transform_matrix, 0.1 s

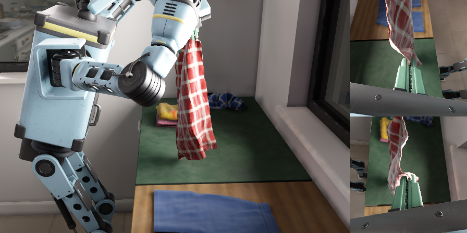R 436 -205 1311, 17 63 -76, 94 14 32, 2. L 417 44 1202, -1 -73 -68, -96 19 -19, 2. Base. Camera 301 -1441 1533, 6 92 -38, 100 -6 0
right matrix: -0.302 0.938 0.167 0.436 0.768 0.136 0.626 -0.205 0.565 0.318 -0.761 1.311; gripper: 0.002
left matrix: -0.272 -0.962 -0.014 0.417 -0.650 0.194 -0.734 0.044 0.709 -0.191 -0.679 1.202; gripper: 0.002
base: 0.000 0.000 0.000

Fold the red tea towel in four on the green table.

right matrix: -0.270 0.941 0.201 0.431 0.784 0.094 0.614 -0.207 0.559 0.324 -0.764 1.302; gripper: 0.000
left matrix: -0.261 -0.963 0.071 0.419 -0.702 0.139 -0.699 0.057 0.663 -0.232 -0.712 1.227; gripper: 0.001
